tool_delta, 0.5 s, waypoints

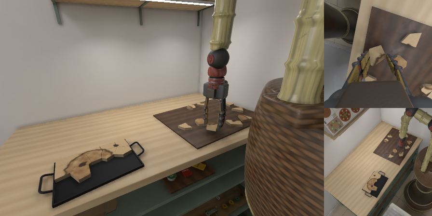R 219 325 634, 0 100 0, -74 0 67, 55. Base. Camera 385, -2 36 93, 100 5 0

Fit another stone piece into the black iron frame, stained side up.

R681569487500500518494 B500500500
